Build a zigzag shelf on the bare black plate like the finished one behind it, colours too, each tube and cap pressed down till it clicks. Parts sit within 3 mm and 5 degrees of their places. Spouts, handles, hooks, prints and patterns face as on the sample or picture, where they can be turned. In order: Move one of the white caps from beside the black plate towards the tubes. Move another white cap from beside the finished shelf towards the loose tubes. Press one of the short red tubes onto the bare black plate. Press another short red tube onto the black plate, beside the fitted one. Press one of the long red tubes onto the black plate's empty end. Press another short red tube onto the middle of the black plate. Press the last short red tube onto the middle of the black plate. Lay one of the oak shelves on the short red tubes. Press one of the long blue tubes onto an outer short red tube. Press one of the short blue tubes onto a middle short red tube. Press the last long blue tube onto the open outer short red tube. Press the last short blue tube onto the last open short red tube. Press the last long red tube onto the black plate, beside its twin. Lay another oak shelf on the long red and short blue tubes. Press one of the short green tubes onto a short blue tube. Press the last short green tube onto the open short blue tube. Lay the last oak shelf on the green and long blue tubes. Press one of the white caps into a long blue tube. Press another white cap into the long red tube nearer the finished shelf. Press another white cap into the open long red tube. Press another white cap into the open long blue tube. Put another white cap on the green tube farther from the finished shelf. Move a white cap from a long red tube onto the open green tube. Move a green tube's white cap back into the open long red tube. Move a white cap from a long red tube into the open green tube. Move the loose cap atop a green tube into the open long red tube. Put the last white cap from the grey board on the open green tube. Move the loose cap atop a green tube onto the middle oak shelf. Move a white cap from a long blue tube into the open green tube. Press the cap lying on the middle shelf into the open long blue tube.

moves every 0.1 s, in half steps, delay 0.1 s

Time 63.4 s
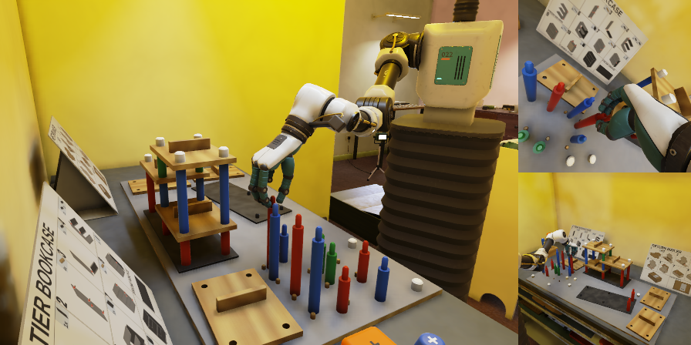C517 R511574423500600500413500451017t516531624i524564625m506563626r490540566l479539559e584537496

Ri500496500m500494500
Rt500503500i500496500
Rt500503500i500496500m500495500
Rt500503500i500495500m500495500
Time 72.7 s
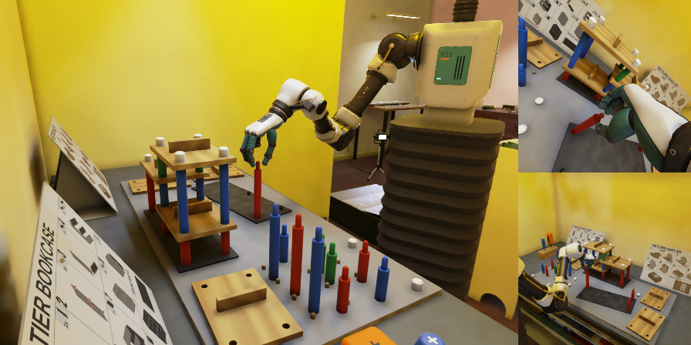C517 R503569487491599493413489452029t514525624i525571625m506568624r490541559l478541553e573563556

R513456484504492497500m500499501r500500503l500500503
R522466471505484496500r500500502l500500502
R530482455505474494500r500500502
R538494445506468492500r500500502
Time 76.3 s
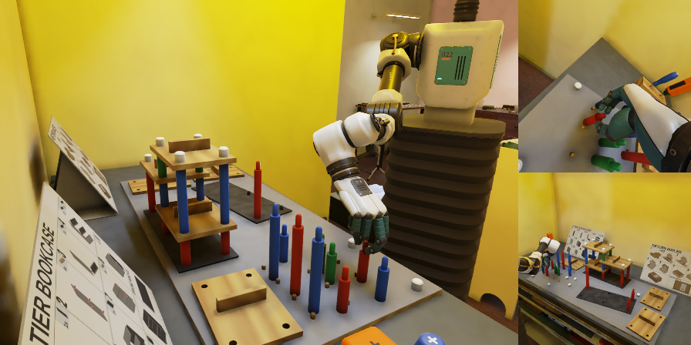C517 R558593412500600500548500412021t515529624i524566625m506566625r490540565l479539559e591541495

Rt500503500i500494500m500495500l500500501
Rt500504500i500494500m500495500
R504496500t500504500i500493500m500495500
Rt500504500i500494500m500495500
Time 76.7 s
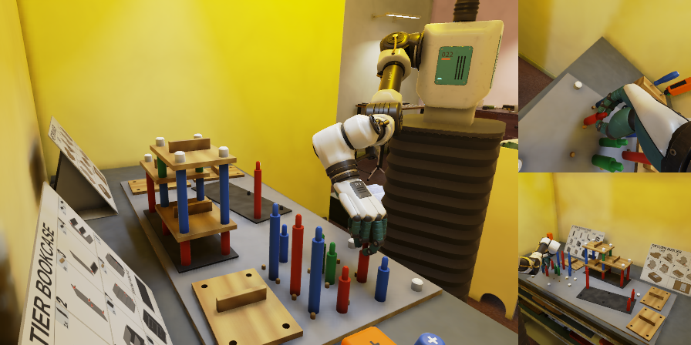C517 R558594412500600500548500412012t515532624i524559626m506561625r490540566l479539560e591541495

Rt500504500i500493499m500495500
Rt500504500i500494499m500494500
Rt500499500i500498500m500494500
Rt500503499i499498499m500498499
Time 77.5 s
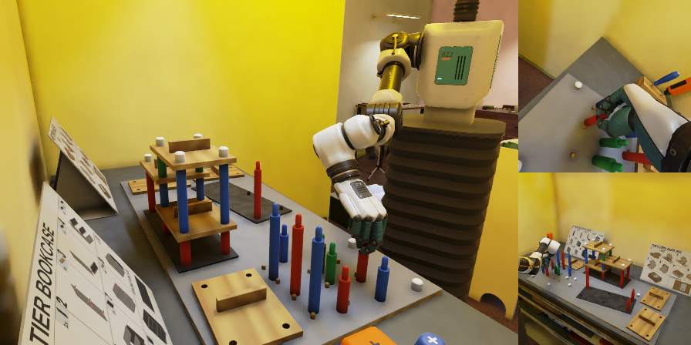C517 R559594412500600500548500412002t515537624i524553626m506555625r490540564l479539558e591541495

R502486501r500500497l501501498
R502474501r500500497l500500498
R502458505500498500500
R497448514r500500497l500500498
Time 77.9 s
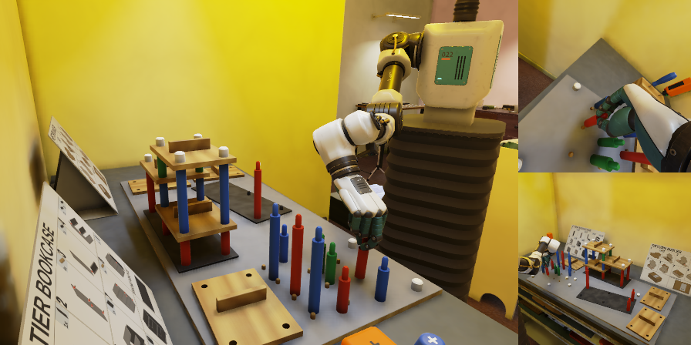C517 R558591412500600500548500412001t515537624i524552625m505555625r490540561l479540555e591541495

R485446537
R473450560501498498500i498495498r500501497l500501498
R464466582499496497500m500493497l500501498
R455480594499494497500t501513496i498494497
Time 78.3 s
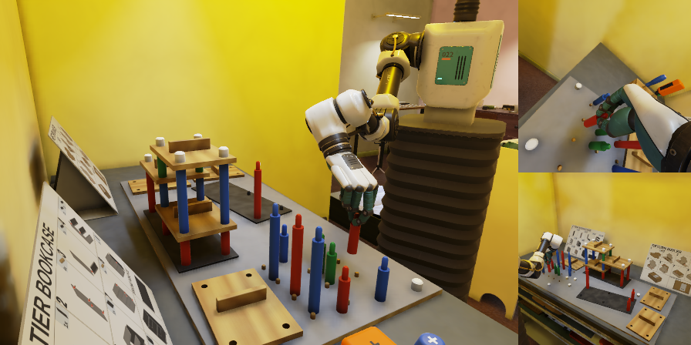C517 R554580421501600499550499413001t515537624i524552625m505555625r490541558l479540553e590545499

R454494600501494498500t501515495i498493497m500492496r499501499l500501499
R455498598500496500500m500491496l500501499
R458502598500496500500r500501499
R460502599500494500500r500502499
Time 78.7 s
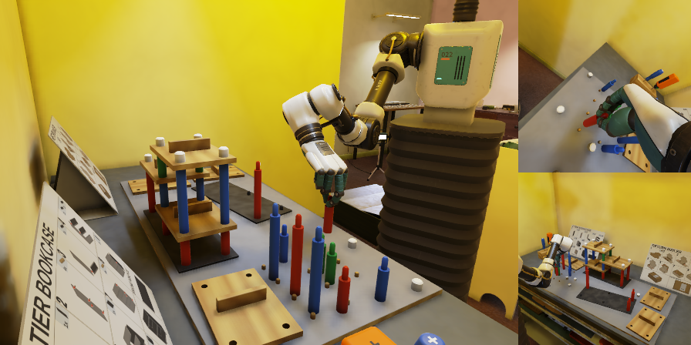C517 R544580442501600498552498415000t515538624i524552625m506555625r490542556l478542551e582553513

R459502600
R459504600500496500500
R460504599500496500500t501512496i498494498m500492496
R459504600503494499500t500509497i498495498m500493496
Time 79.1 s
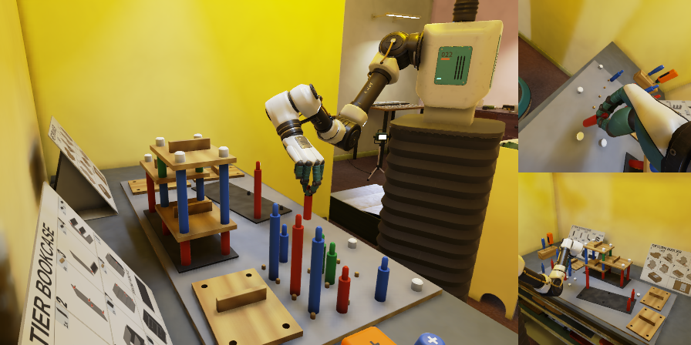C517 R534581463501600498555498417001t515538624i524552625m506555626r490543556l478542551e572557533

R461502599
R459502600500496500500t500510497
R459502600502496501500
R458504598
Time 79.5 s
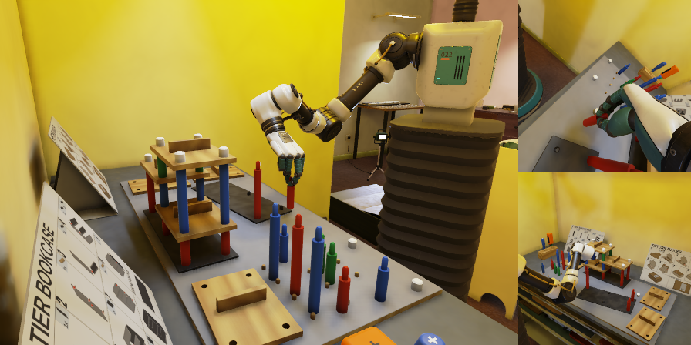C517 R525582484501600499558499419001t515537624i523551625m506555625r490543556l478542551e562554556

R455504594
R450504596502500501500
R445504591
R444506590503500499500
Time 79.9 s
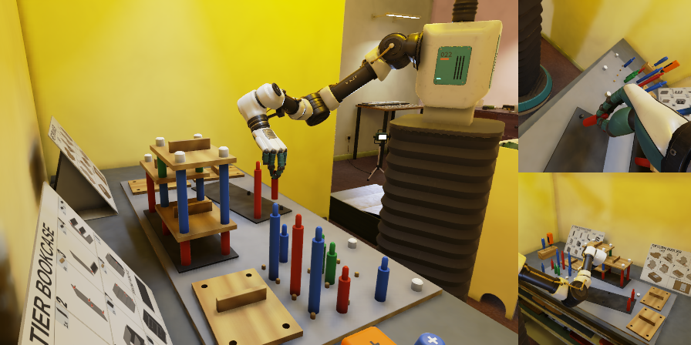C517 R514584505500600500559500419001t515537624i523551625m506555625r490543556l478542551e554543575

R443506587502502501500
R443506587504504502500
R449504580503504504500
R458502566
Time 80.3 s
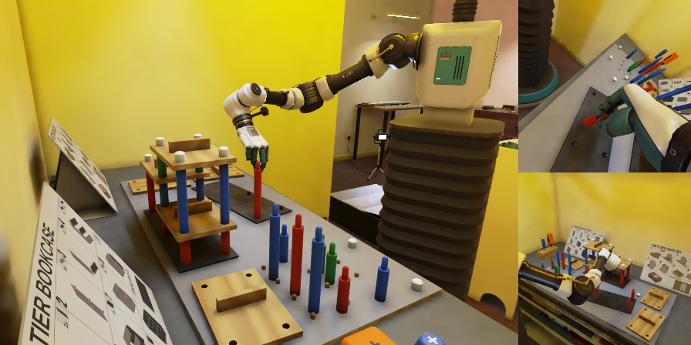C517 R501586524500600502557502418001t515537624i523551625m506555625r490543556l478542551e550533584

R473500547501502503500
R485498528501502503500
R495498513
hold
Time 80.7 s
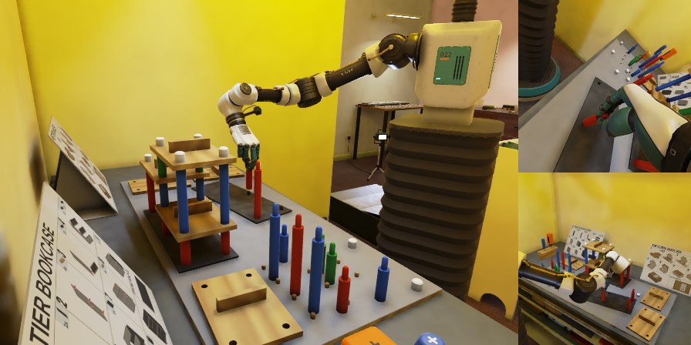C517 R495586533498600502556503417001t515537624i523551625m506555625r490543556l478542551e549529587

R503498499i499496498
hold
R503496499
hold
hold
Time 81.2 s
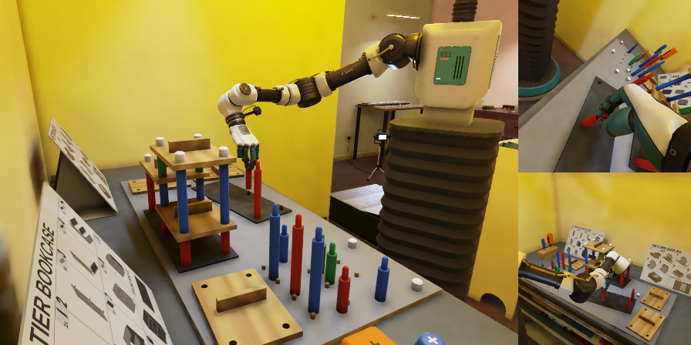C517 R495586533498600502556503417001t515537624i524552625m506555625r490543556l478542551e549529587

R502498501497500501500
R503500504493500501500
R502502505491500500500
R503504504492500498500
R502508501
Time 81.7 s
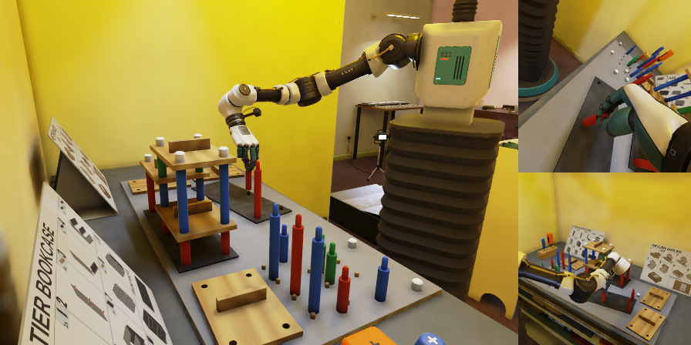C517 R495587533498600498556499417001t515537624i524552625m506555625r490543556l478542551e549528588

R503512499
R503514499
R504512500
R504506500
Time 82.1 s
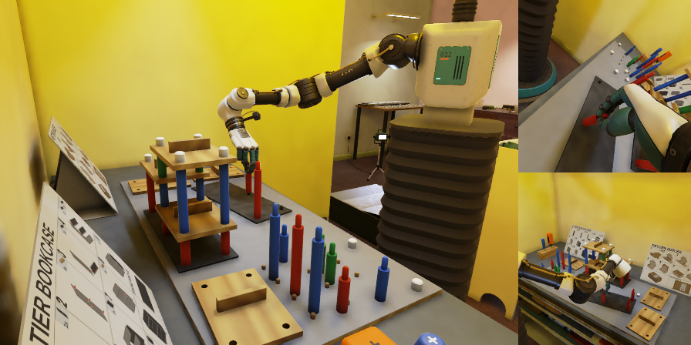C517 R495590534499600496556497417001t515537624i524552625m506556625r490543556l478542551e550530587

hold
hold
hold
R503506499
R503518499
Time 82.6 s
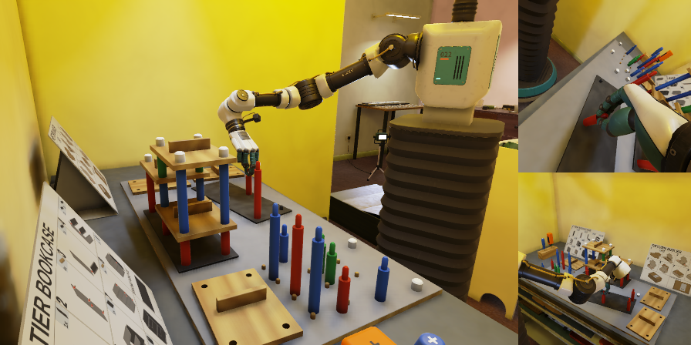C517 R495592534499600496556497417001t515537624i524552625m506556625r490543556l478542551e550530587

R504524500
R504532502t501512496m499492496
R501532503t502515495i498494498m499493497
R498530504t502517494m500493497
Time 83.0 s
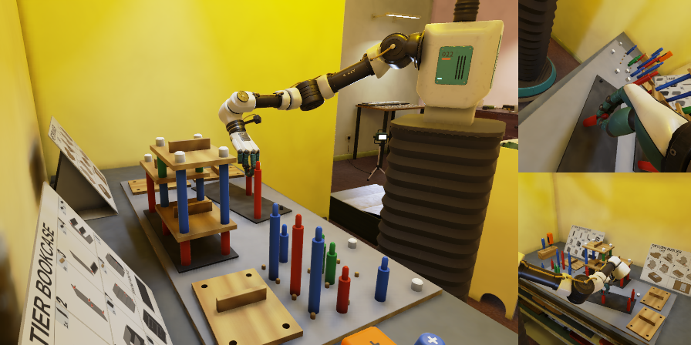C517 R495593533498600495556497417001t515536624i523550624m506554624r490543556l478542551e550532585

R498520504m500493497
R499510502
R502500501
R502490501
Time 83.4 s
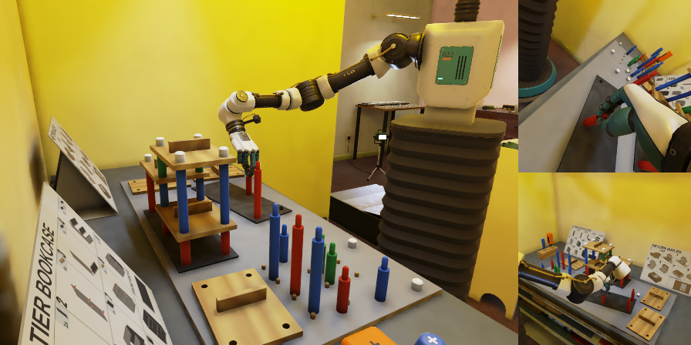C517 R495592533499600495556497417001t515537624i523551625m506555625r490543556l478542551e550532585

hold
R503490499i498492496m499490495
hold
hold
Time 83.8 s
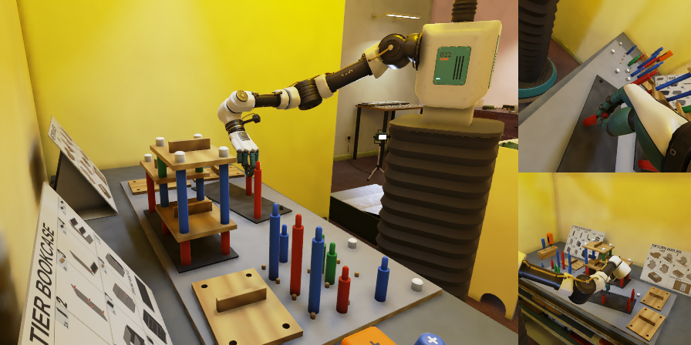C517 R495592534499600496556497417001t515538624i524552625m506556626r490543556l478542551e550531587

R503494499t501511496i498493498m500492497
R503496499t500504499i499498500m500497499
Rt500499500i500501500m500501500
R502494501t500497500i500503500m500503500
R500486500t500495500i500505500m500505500
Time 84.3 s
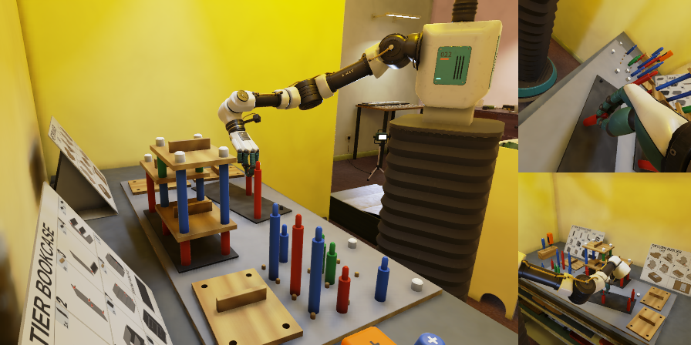C517 R495592534499600496556498417003t515537624i524553625m505557626r490543556l478542551e550531587

R503474499t500487500i502517499m500514499r500498504l501498502
R504458497500502500500t500489500i500518499m501512499l501497503
R503448495502504501500t500493500i499513499m501507499r500498507l500498506
R502444479503514499500i499502500m501501500r500500504l500499505
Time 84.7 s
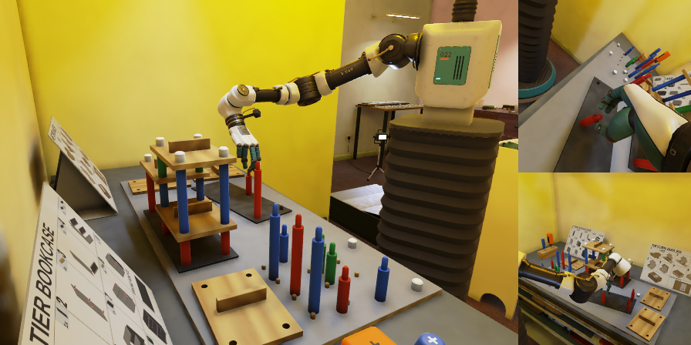C517 R494586533499600496555498417029t515525624i525570625m506570625r490541559l479539554e549527589

R502444462505524498500i500498501r500500504
R501452451507530499500l501500502
R500460444507534499500r500500502
R501468442505536498500i500499500r500500502l500500502
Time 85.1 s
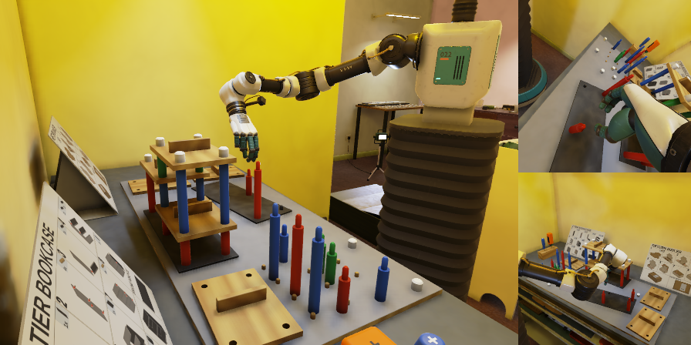C517 R494576525499600501540501408030t515524624i524570625m506570625r490541564l479539558e548523591

R502472445505538498500l500500501
R504476446505538498500r500499501
R505476448504538500500
R506476449502536501500
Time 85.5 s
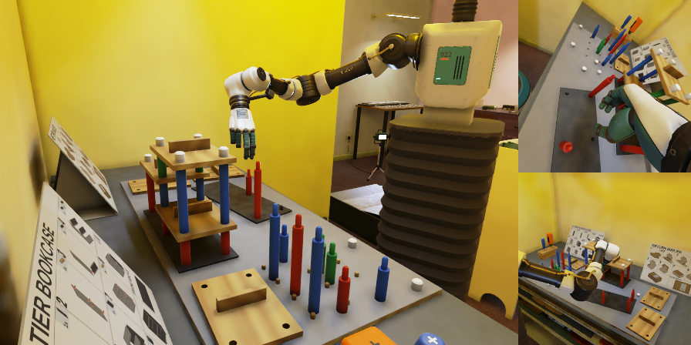C517 R494571514501600505513505401030t515524624i524569625m506570625r490540566l479539560e548527587

R510478451502536501500
R510478451502538501500
R511480454502538501500
R512480456499536502500
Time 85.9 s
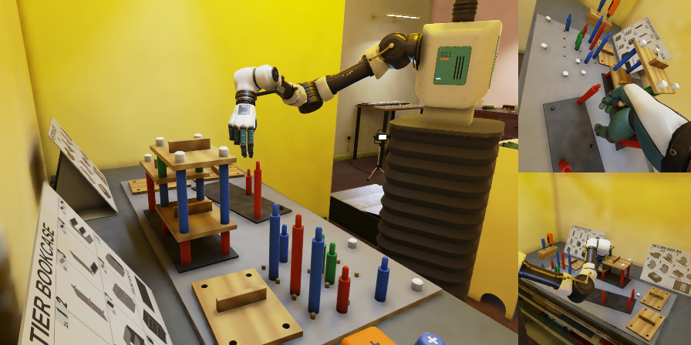C517 R496566504502600506486507401030t515524624i524569625m506570625r490540566l479539560e549533582

R513480457499536502500
R514480460499538502500
R514482460499538502500
R516482461499536502500
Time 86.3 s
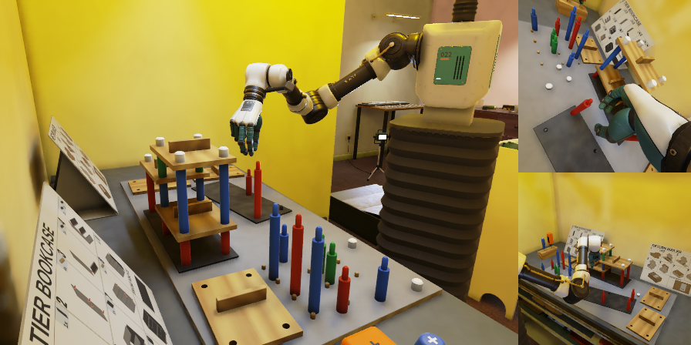C517 R498563495503600505459506409030t515524624i524569625m506570625r490540566l479539560e552541573

R517482464499536502500
R518484469497534501500
R516486474496528503500
R511490483499518502500
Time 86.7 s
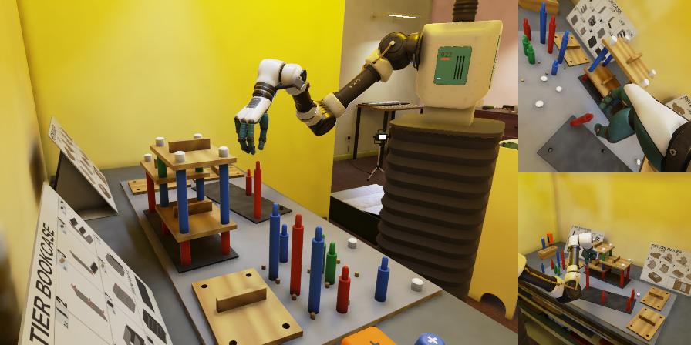C517 R501560487503600502437504422030t515524624i524569625m506570625r490540566l479539560e557549561

R507494490500512500500
R505496496
hold
hold
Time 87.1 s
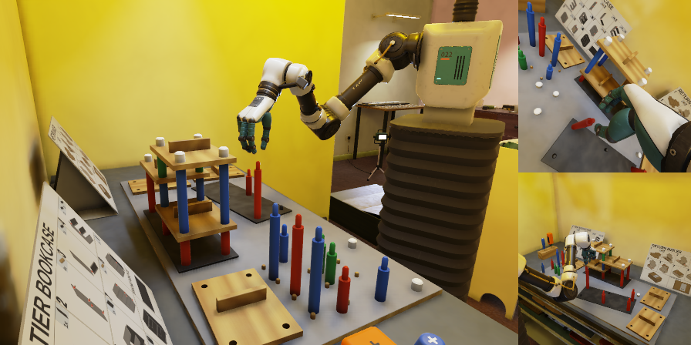C517 R502559485503600501432503427030t515524624i524569625m506570625r490540566l479539560e560552555

B502502500
B507509500
B515519499
B523529499
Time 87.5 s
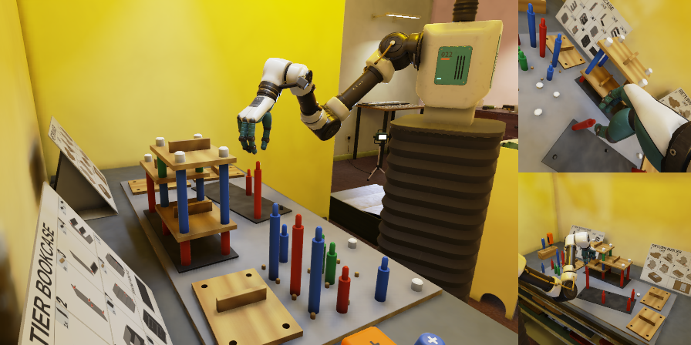C517 R503559484503600501432503427030t515524624i524569625m506570625r490540566l479539560e561552553

B530537499
B535543498
B538546498
B540548498
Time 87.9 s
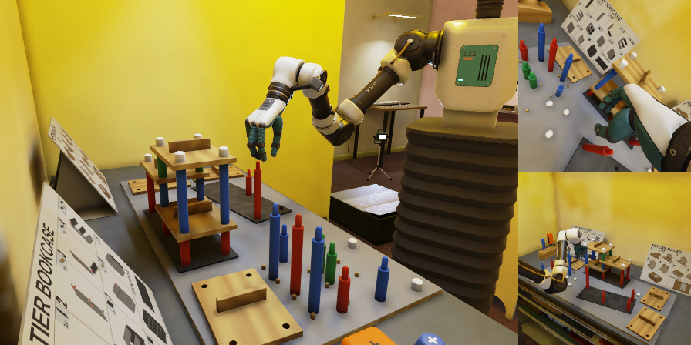C517 R509559462503600501431503427030t515524624i524569625m506570625r490540566l479539560e567553533

B539548498
B537546498
B534541498
B528534499
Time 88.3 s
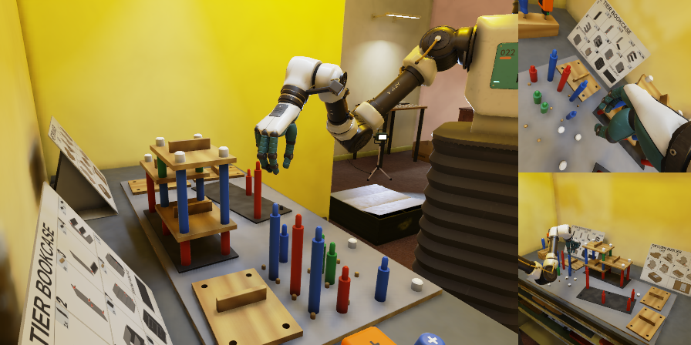C517 R516559437503600502431503428030t515524624i524569625m506570625r490540566l479539560e574552509

B522527499
B514518499
B507508500
hold
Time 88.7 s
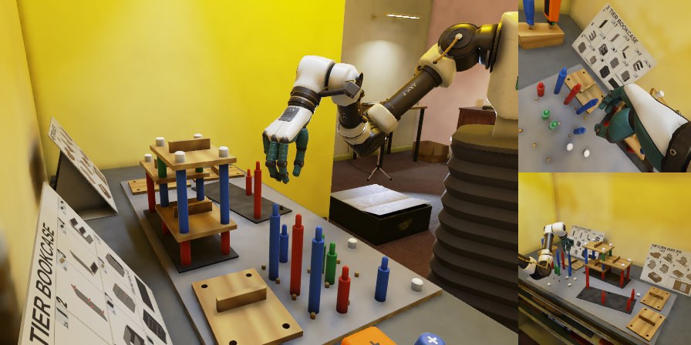C517 R519559424503600502431504428030t515524624i524569625m506570625r490540566l479539560e577552496

hold
hold
hold
hold
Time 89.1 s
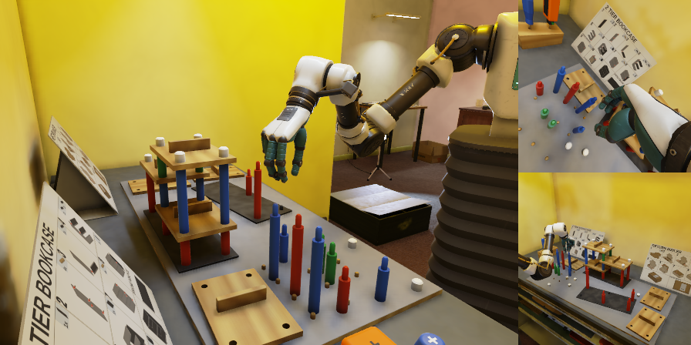C517 R519559426503600501431503428030t515524624i524569625m506570625r490540566l479539560e577552494

hold
hold
hold
hold
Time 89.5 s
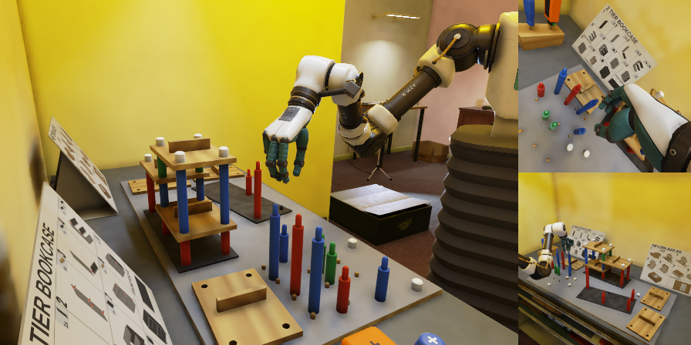C517 R519559424503600502431503428030t515524624i524569625m506570625r490540566l479539560e578552493

hold
R506498497500504500500
R509500491499508502500
R512502486499516502500
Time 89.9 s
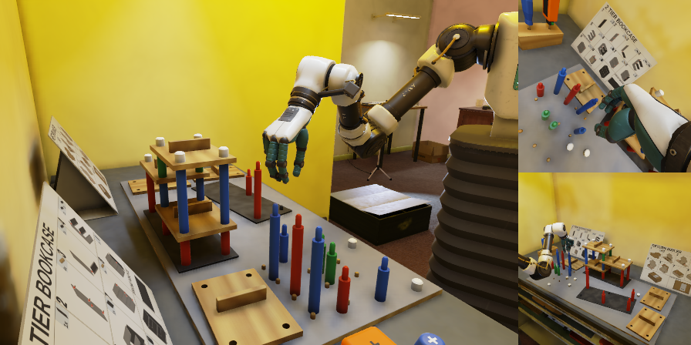C517 R519560424503600501429503429030t515524624i524569625m506570625r490540566l479539560e578553493

R516506483499522502500
R518510478499530502500
R522512475501534503500
R525512475501536503500
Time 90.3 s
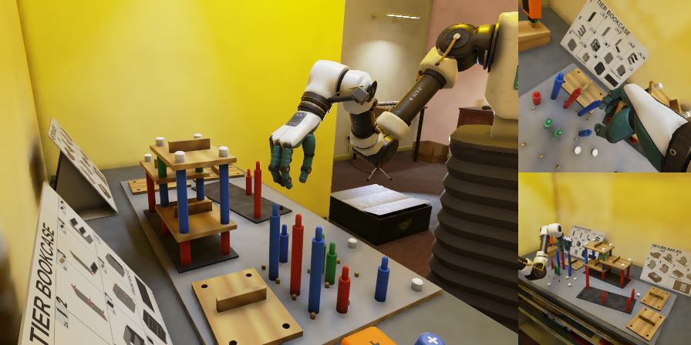C517 R522562421502600500418502443030t515524624i524569625m506570625r490540566l479539560e584557485

R525512475501536503500
R525514475499536502500
R525514475500536500500
R527512474500536500500
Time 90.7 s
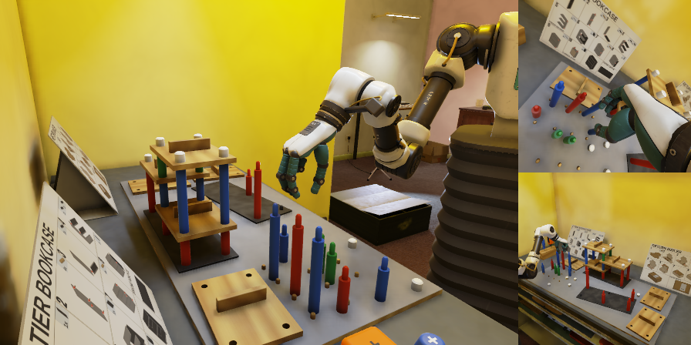C517 R527565415501600499406501467030t515524624i524569625m506570625r490540566l479539560e595561471

R527512474502538501500
R527512474502536501500
R527512474502536501500
R527512474502536501500
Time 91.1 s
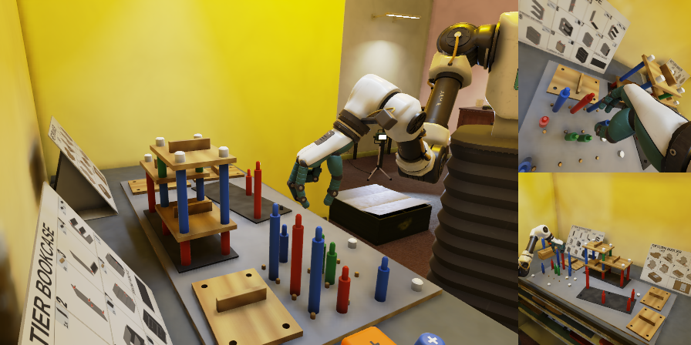C517 R532569409501600500400501494030t515524624i524569625m506570625r490540566l479539560e605561459

R526514473500536500500
R525516470500536500500
R525518470502536501500
R521518468502536501500
